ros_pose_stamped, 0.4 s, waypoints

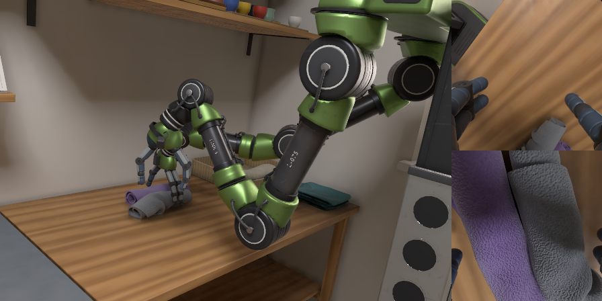R 709 90 42, 0 0 -100, -100 7 0, 126, tips 0 -84 139, 12 85 139, -12 84 140. L 462 308 193, -7 0 -100, 79 61 -5, 92, tips 0 55 146, 12 -54 147, -12 -54 147. Base. Camera -294 962 533, 63 -74 -23, -73 -67 13
right_pose: {position: {x: 0.7091, y: 0.0898, z: 0.0415}, orientation: {x: -0.683, y: 0.730, z: 0.001, w: 0.001}}
right_gripper: {position: 0.1261}
right_thumb: {thumb_x: 0.0000, thumb_y: -0.0843, thumb_z: 0.1391}
right_index: {index_x: 0.0115, index_y: 0.0852, index_z: 0.1393}
right_middle: {middle_x: -0.0115, middle_y: 0.0840, middle_z: 0.1403}
left_pose: {position: {x: 0.4618, y: 0.3076, z: 0.1929}, orientation: {x: -0.441, y: -0.897, z: 0.015, w: 0.031}}
left_gripper: {position: 0.0915}
left_thumb: {thumb_x: 0.0000, thumb_y: 0.0550, thumb_z: 0.1457}
left_index: {index_x: 0.0115, index_y: -0.0536, index_z: 0.1469}
left_middle: {middle_x: -0.0115, middle_y: -0.0536, middle_z: 0.1469}
base: {forward: 0.0000, left: 0.0000, turn_left: 0.000}

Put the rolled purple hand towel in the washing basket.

right_pose: {position: {x: 0.7089, y: 0.0901, z: 0.0281}, orientation: {x: -0.683, y: 0.730, z: 0.001, w: 0.002}}
right_gripper: {position: 0.1161}
right_thumb: {thumb_x: 0.0000, thumb_y: -0.0710, thumb_z: 0.1443}
right_index: {index_x: 0.0115, index_y: 0.0731, index_z: 0.1447}
right_middle: {middle_x: -0.0115, middle_y: 0.0726, middle_z: 0.1450}
left_pose: {position: {x: 0.4618, y: 0.3075, z: 0.1929}, orientation: {x: -0.441, y: -0.897, z: 0.015, w: 0.031}}
left_gripper: {position: 0.0921}
left_thumb: {thumb_x: 0.0000, thumb_y: 0.0557, thumb_z: 0.1456}
left_index: {index_x: 0.0115, index_y: -0.0539, index_z: 0.1469}
left_middle: {middle_x: -0.0115, middle_y: -0.0539, middle_z: 0.1468}
